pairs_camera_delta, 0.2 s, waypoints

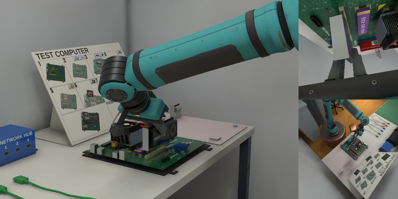R 23 75 1084, 40 54 74, -84 -11 53, 16. Camera 388, -1 -98 -22

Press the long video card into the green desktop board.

position x=-1 y=+11 z=+2 rotation rx=+0.0 ry=-0.3 rz=-0.2 grip=-16
